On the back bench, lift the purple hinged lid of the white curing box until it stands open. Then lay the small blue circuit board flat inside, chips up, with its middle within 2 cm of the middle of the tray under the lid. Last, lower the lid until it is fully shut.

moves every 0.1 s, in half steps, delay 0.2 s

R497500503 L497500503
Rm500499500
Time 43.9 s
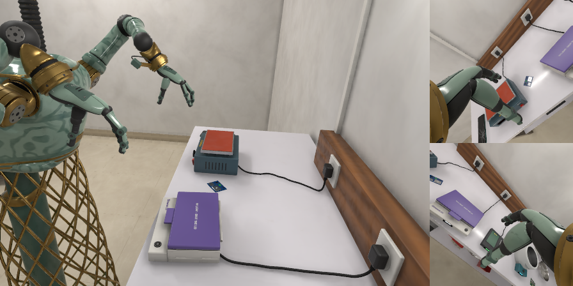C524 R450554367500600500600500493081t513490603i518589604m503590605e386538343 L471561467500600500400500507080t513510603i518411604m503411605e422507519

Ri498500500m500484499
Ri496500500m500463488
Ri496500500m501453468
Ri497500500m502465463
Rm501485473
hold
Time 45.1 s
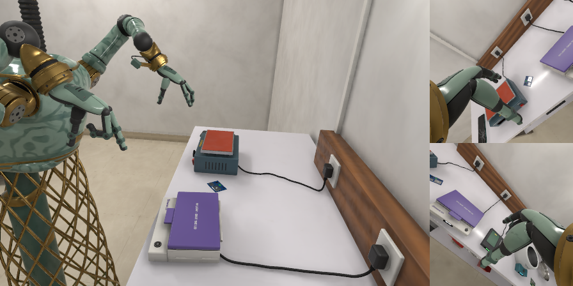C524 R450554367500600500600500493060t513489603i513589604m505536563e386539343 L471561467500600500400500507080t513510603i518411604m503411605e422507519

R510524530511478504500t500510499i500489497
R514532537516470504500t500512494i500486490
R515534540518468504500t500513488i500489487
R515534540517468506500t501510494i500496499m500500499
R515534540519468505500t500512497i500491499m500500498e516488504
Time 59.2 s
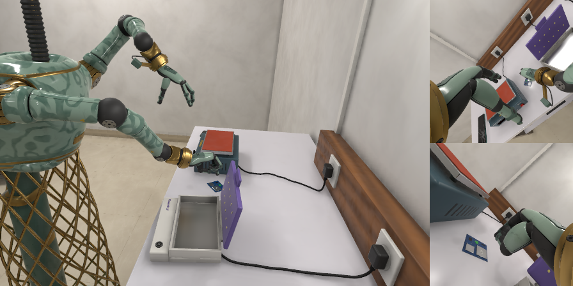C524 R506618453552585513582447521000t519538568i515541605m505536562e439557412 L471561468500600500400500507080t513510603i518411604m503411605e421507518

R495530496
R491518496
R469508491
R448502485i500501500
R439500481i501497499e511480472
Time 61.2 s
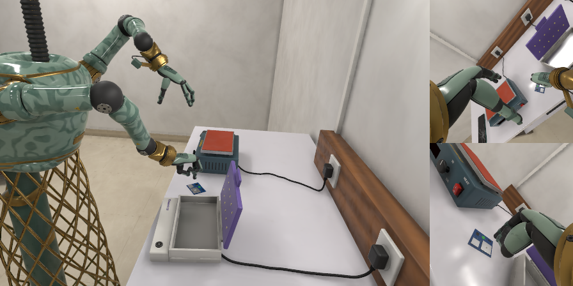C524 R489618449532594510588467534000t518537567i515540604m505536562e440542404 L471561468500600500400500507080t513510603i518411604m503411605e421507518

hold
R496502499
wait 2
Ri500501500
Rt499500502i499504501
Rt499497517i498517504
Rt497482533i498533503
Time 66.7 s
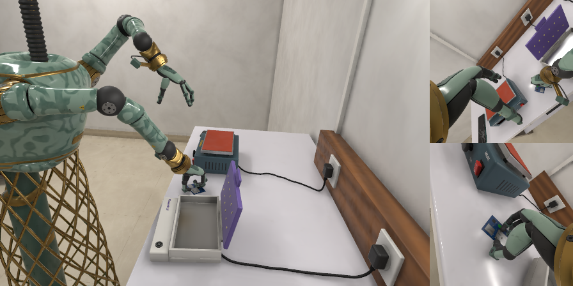C524 R490630449502600501587498550013t514520591i515554592m505537559e439547415 L471561468500600500400500507080t513510603i518411604m503411605e422507518

R495462496
R493440495
R494426487m500500498
R498434459500496500500
R503452430500492500500
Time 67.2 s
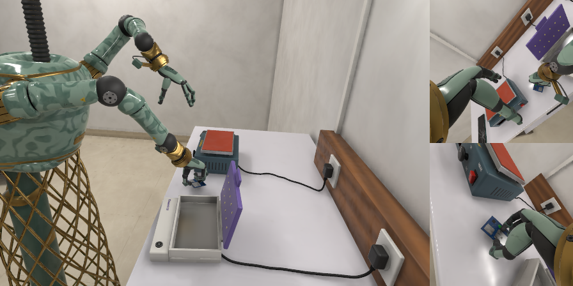C524 R490620449502600501587498550013t514520592i515554592m505537556e437535414 L471561468500600500400500507080t513510603i518411604m503411605e421507518

R506474410500490500500m500501498
R508490400500490500500
R508498398500490500500
R506498400500488500500
R505496401498490499500
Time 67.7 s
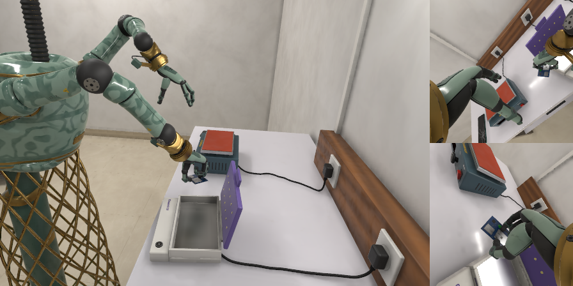C524 R492611427502600501582498557013t515520592i515554592m505538553e437530392 L472561467500600500400500507080t513510603i518411604m503411605e421507518

R506496404497490501500
R505506408499490502500e494532459
R505520419500492500500e502544473
R503542452e507556488
R498558482498498499500
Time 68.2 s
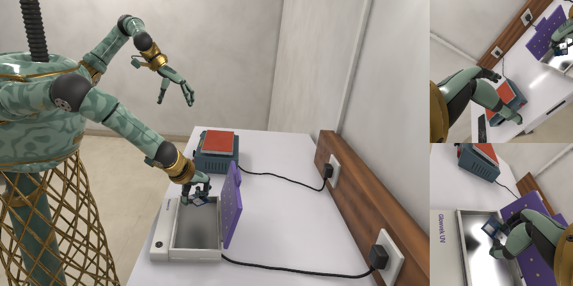C524 R494612401501600502576498565013t515520592i515554592m505538553e435536376 L471561467500600500400500507080t513510603i518411604m503411605e421507519

R496550499
R497534503
R495522502
R495514502
R495506502
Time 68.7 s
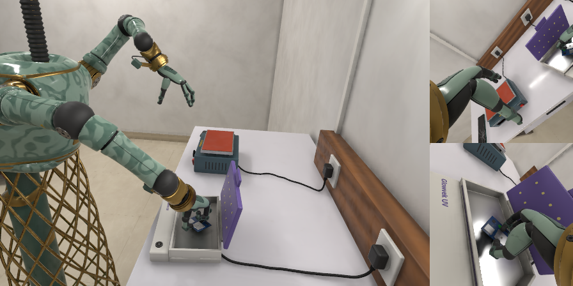C524 R495624396501600501575498566013t515520592i515554592m505538553e436547376 L471561467500600500400500507080t513510603i518411604m503411605e421507519

hold
hold
hold
hold
R494498504t498504497
hold
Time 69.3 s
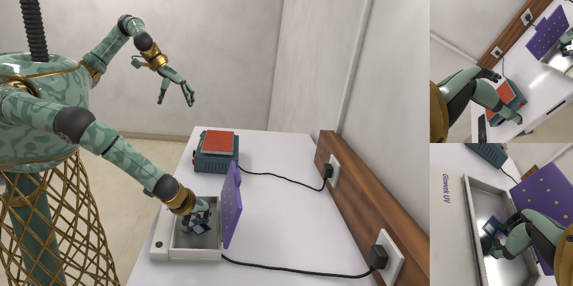C524 R495625396501600501575498566013t515520592i515554592m505538553e436548376 L471561467500600500400500507080t513510603i518411604m503411605e421507519

R494498504
hold
hold
hold
R496496500t500502498i501495498
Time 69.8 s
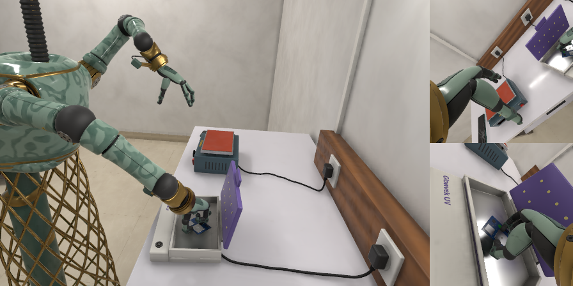C524 R495625397502600501575498566013t513520592i515554592m505538553e436548376 L471561467500600500400500507080t513510603i518411604m503411605e421507519

R496494500t500501500i500499500
R496490500t500498500i500501500
R496484500t500497500i500503500
R496478500t499495500i499505500
R495472502t499490500i498513499m500499504
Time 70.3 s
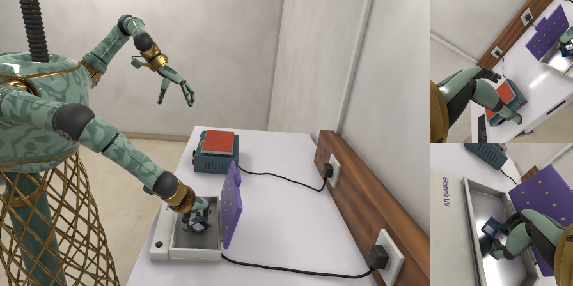C524 R495623397502600501575498566015t513519592i515555592m505538553e436546376 L471561467500600500400500507080t513510603i518411604m503411605e421507519

R497454501501502498500t499487506i498519507m500500505
R500434500501508498500t500485511i499522513m500500505
R504420501501516496500t500484511i500518511m500500505
R507412503505524493500t502489507m500499504
R510410502505530491500t500495503m500499503
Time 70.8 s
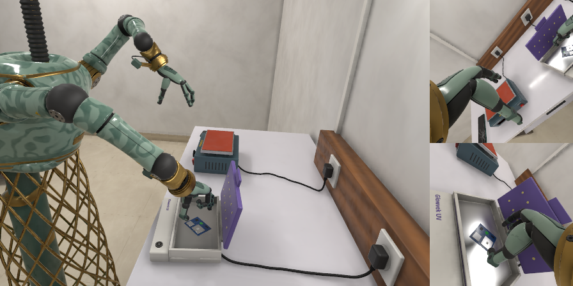C524 R496608397504600502579496561048t513500602i512584604m505537559e433533375 L471561467500600500400500507080t513510603i518411604m503411605e421507519

R513410500504530491500t500498500
R516412502504530491500i500499500
R523420502505530491500
R547444501505528493500
R568474502503524493500
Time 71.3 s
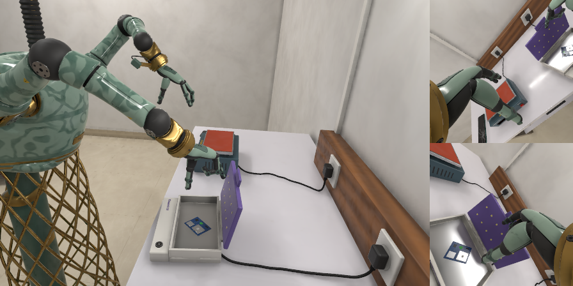C524 R501584397513599504592487536054t513494604i513585605m505536562e428516381 L471561467500600500400500507080t513510603i518411604m503411605e421507519

R555504506502516494500
R528526504
R508522501501502498500
hold
hold
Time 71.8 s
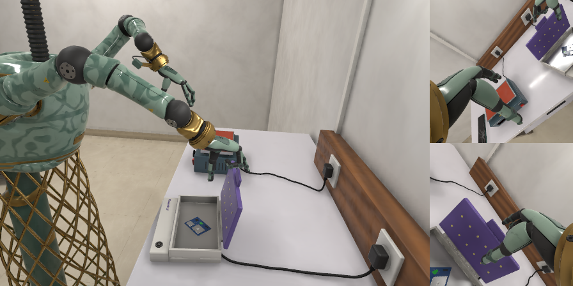C524 R514584398516599504596483523055t513493604i513585605m505536562e434523389 L472561468500600500400500507080t513510603i518411604m503411605e421507519

hold
hold
hold
R498502499
hold
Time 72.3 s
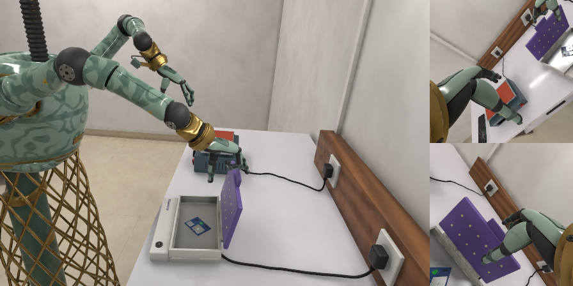C524 R514584398517598504596483523055t513493604i513585605m505536562e434523389 L471561467500600500400500507080t513510603i518411604m503411605e421507519

R496502499
hold
hold
hold
R477510500
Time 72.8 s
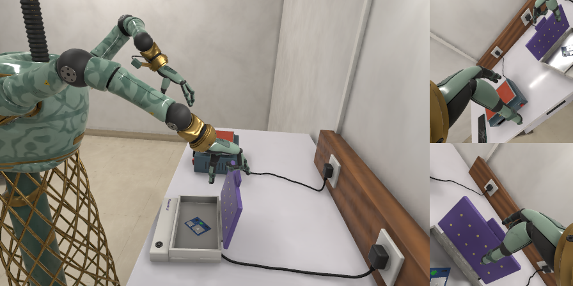C524 R514584397517598504596483523055t513493604i513585605m505536562e434523389 L471561467500600500400500507080t513510603i518411604m503411605e421507519

R454518498
R429510495
R410502496
R401508497
R403522496i500498501
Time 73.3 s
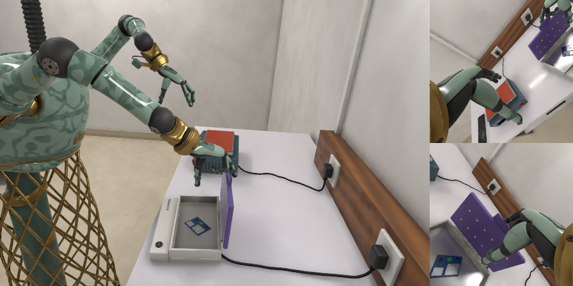C524 R501587397518598504596482523055t513493604i513586604m505536562e426516380 L471561468500600500400500507080t513510603i518411604m503411605e421507519

R412540497
R420554498e483532444
R430566497e493550446
R441574499e502560456
R457572501e511562472
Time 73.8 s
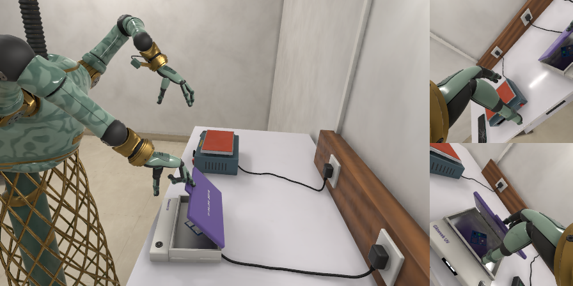C524 R478598396518598504596482523055t513493604i513585605m505536562e418520363 L471561467500600500400500507080t513510603i518411604m503411605e422507518

R472564500e513558483
R482550502i500501500e514546492
R489538502e510536495
R493530502
R496526500
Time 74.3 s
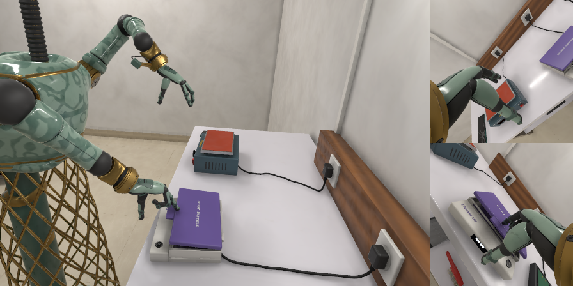C524 R471614396517598504596482523055t513493604i513585605m505536562e420534358 L471561467500600500400500507080t513510603i518411604m503411605e421507518

R497528501
R500532500i501497501
Ri502494502
R504516500i503492503
R506494500i503491503
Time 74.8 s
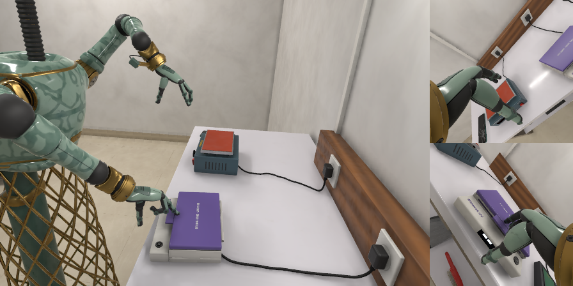C524 R469618396521598505595479523057t513493604i511591603m505536562e421539357 L470560468500600500400500507080t513510603i518411604m503411605e422507518

R504466500i503491503
R502440501i502493502
R495420502i500502499
R488410504i499506498
R489410502i499508498
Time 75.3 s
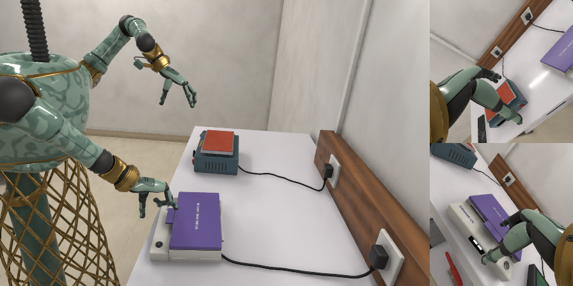C524 R472606396517598505596482523051t513493604i514577607m505536562e417527358 L473561467499600500400499507080t513510603i518411604m503411605e422507518

R496426500
R502448501 L501502503
R504472501
hold
hold
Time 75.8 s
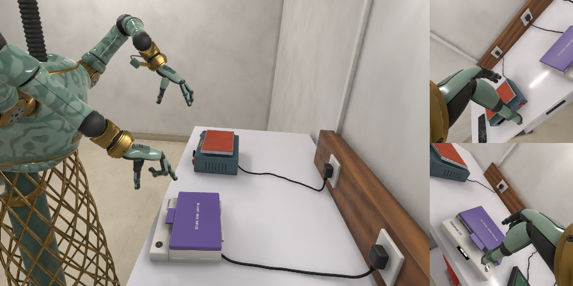C524 R470589396517598504596483523055t513493604i513585605m505536562e410511364 L471561467500600500400500507080t513510603i518411604m503411605e422507518

hold
hold
hold
hold
R499498504
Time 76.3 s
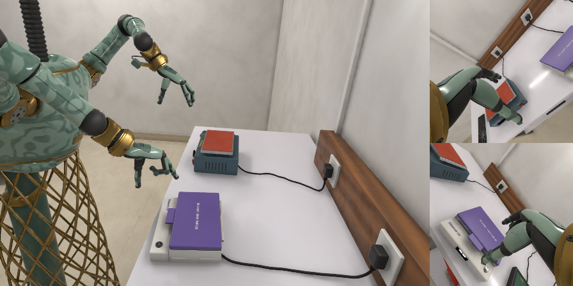C524 R470589396517598504596483523055t513493604i513585605m505536562e410511364 L471561467500600500400500507080t513510603i518411604m503411605e421507519

hold
hold
hold
hold
hold
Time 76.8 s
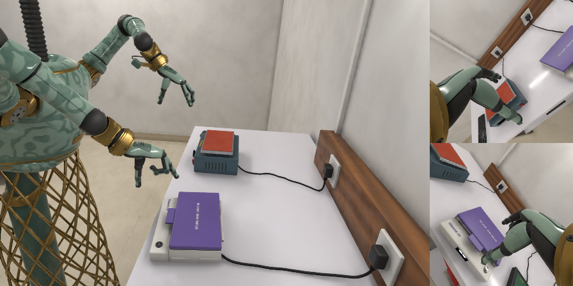C524 R471589396517598504596483523055t513493604i513585605m505536562e410511364 L471561467500600500400500507080t513510603i518411604m503411605e422507518

hold
hold
hold
hold
hold
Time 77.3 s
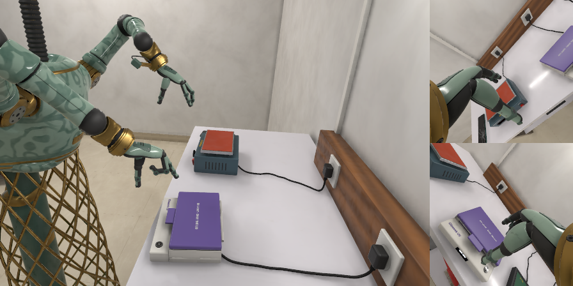C524 R470589396517598504596483523055t513493604i513585605m505536562e410511364 L471561467500600500400500507080t513510603i518411604m503411605e421507518

hold
hold
hold
hold
hold
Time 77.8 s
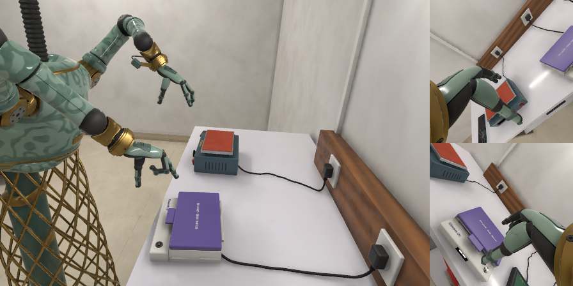C524 R470589396517598504596483523055t513493604i513585605m505536562e410511364 L471561467500600500400500507080t513510603i518411604m503411605e421507518

done
